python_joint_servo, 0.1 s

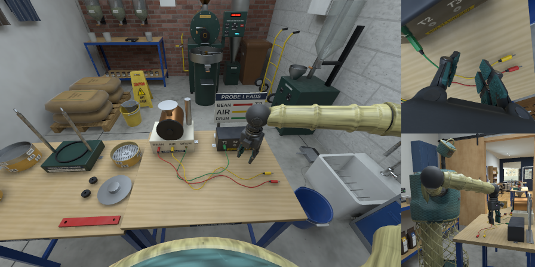R joints 113 62 63 128 91 79 -71, 580 -269 89, 4 -3 -100, -71 -71 -1, 45. Torso joints 618. Base. Camera 134 -9 634, 75 -7 -66, -10 -100 0
arm.servo_j([1.965, 1.083, 1.101, 2.241, 1.591, 1.379, -1.240])
arm.gripper.move(0.045)
torso.move(0.618)
base.move(0.000, 0.000, 0.000)

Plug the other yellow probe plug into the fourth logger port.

arm.servo_j([1.966, 1.143, 1.096, 2.268, 1.574, 1.413, -1.016])
torso.move(0.617)
